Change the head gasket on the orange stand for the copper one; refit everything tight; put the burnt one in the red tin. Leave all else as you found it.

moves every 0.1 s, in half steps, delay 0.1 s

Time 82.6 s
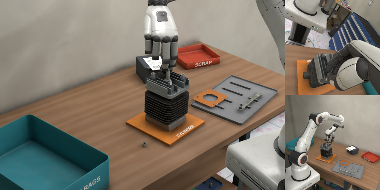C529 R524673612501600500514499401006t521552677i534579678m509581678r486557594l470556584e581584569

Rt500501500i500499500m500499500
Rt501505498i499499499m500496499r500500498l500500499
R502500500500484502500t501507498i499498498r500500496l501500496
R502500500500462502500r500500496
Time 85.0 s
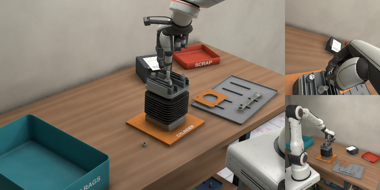C529 R524672610501600499484501599005t522553676i534580678m509579677r487560580l469559572e613562530

R502490500500512502500
R502492500500534502500i500502500r500499502l500499502
R500498500500558500500t500499500m500501501r500496504
R500500500500580498500i501503501m500502502r499498508l501497507
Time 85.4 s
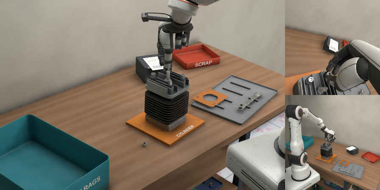C529 R525670610499600500501500600009t521551676i533581677m509582676r487559581l469559573e610563531

R498500500498596498500t500498501l501498504
R498500500498600498500r500499505l501498508
R500500502498604498500t500499500r500500503
R500502502498608498500r500500503l501499505
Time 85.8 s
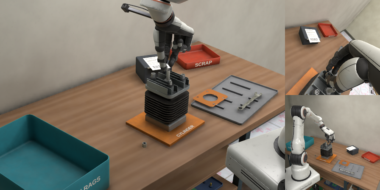C529 R524670611499600500558501582013t521549677i534583678m509583678r486557588l469556579e596566538

R500504502498610498500r500500503
R500506502496608499500r500500503
R502506502496602499500l500500501
R505504503496584499500r500501502
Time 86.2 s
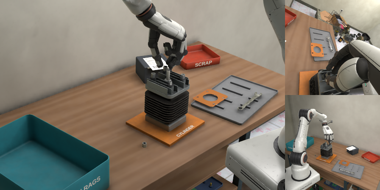C529 R524670611499600501599501514013t521549676i534584678m509583678r486556592l470555584e578577550

R504506501498562500500t500502500i500497500m500496500
R502510500498538500500t500504500i500495500m500495500
R502514500498518500500i500495500m500495500
R502508500498508500500t500504500i500495500m500495500
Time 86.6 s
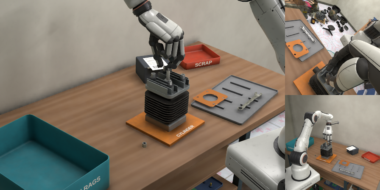C529 R524672611500600500593500464007t521551676i534580678m509580678r486557594l470555585e572584560

Rt500499500i500495500m500495500
R504498499500500502500t500502499i499499499m500499499
R504498499500492502500t501506498i499498498m500498498r500500497l501500498
R502496500500466500500t501511497i498497498m500497497r500500496l501501496
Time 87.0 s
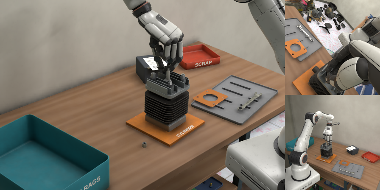C529 R524673611500600500593500462004t521551676i534577679m509576679r486557594l470555585e572584560

R502496500500438500500t501509498r500500496
R504494497502414502500i499496499r500500496l501501496
R504492497502402502500t501509497i499495498r500500496l501501496
R503492495502410500500r500500496
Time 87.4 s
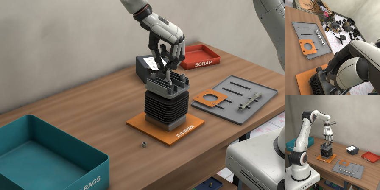C529 R524673611499600499600501504002t521554676i533578678m509577677r486557589l470556580e576579553

R504492497502428500500t501510497i499494499m499496499r500501496l500501497
R504492497502462500500i499494498r499501496l500500497
hold
Rt500510497i498493498m500497499r499501496l500501497
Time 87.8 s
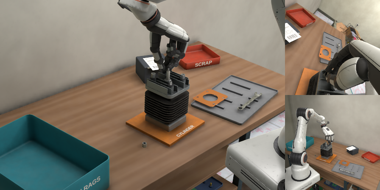C529 R524672611500600499584500554001t522554676i534578678m508575677r486558584l470557576e584572544

hold
Rt500507498i499495498m500498499r500501499
R504498499t500502500i500499499m500499500r500500501l500499501
Rt500499500i500501499m500501500r500499502
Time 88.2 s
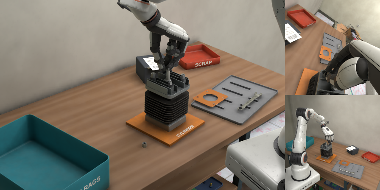C529 R524672611500600499585500553001t522554676i534578678m508575677r486558581l469559573e584572544

R504494499t500499500i500502500m500502500
R502492500t500498500i500502500m500503500l501500501
Rt500498500i500502500m500503500
Rt500497500i500503500m500504500
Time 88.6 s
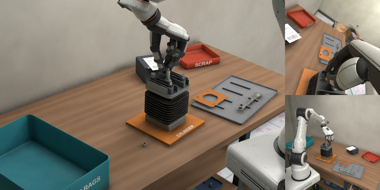C529 R524671611500600499585500553005t522552677i534580678m508577677r486557583l469557575e584572544

R504500499t500499500
Rt500504500i500496500m501497500r500500511l501498510
R504504499t500505500
R502506500t499505500i499494500
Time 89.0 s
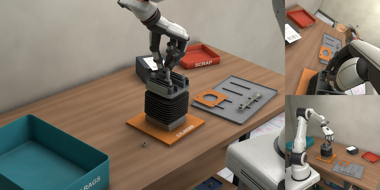C529 R524672611500600499585500553006t522552677i534580678m509579678r486557589l470556580e584572544

R502504500t499500500i499499500m500499500l500500502
Rt500505498i499498499r500500499l500500499
Rt501509497i499496498m499497499r500500496l500500496
R504500499500494502500t501512496i499494498m499496498l501501496
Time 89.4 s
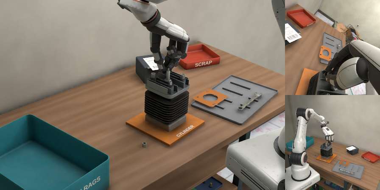C529 R524673611500600499585500553002t522554676i534579678m509577678r486557592l470555583e584572544

R504500499500476502500r500500496l501501496
R504498497500452500500t501507498i499496499m500498499r500500496l501501496
R504496499500426500500t501507498r500500496
R506496499502406502500t501508498i499495498m500497499r500501496l501501497
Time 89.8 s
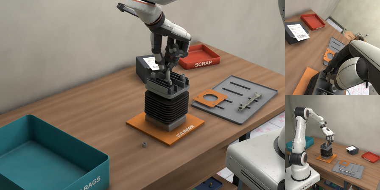C529 R524673611500600499568500573001t521555676i534578678m508576677r486557587l470557579e588569542

R506496497503400504500t501510497r500501496l500501497
R506494497502400502500i499495498r500501496l500501497
R506494499502412502500i498494498m500496498r499501496l500501497
R504494501503422504500l500501497
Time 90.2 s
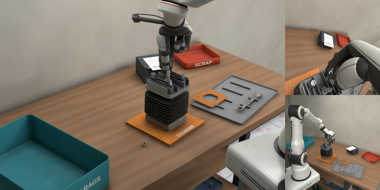C529 R524673610501600499502501600000t521555676i534578678m508576677r486558583l470558575e607563533

R504494501501430504500r499502498
R504492499501442504500
R504492501501452504500
R505494503500470502500t502510497r500502499l500501499
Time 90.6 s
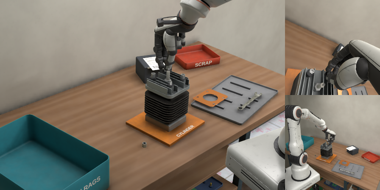C529 R525672610501600499450501587001t521555676i534578678m509576677r485560580l469559573e618562527

R502496502500490502500
hold
Rt501506498i499495498m500498499
hold
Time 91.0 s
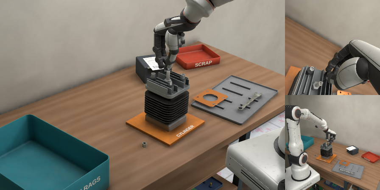C529 R525672610500600499446501584001t521555676i534578678m509576677r486561579l468560572e619562527

hold
R502500502
hold
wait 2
R502492500
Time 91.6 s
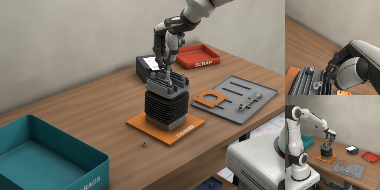C529 R525672611500600499447501585001t521555676i534578678m509576677r486561579l468560572e619562527

R502488500
R502490500
hold
hold
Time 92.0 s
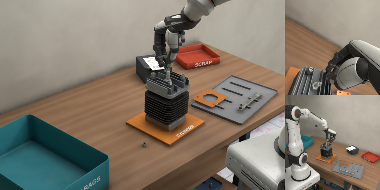C529 R525670611500600499447501585001t521555676i534578678m509576677r486561579l468560572e619562526

R502494502
R502490500500502500500
R499482496500506500500
R496474488500512500500
R490470475500518500500
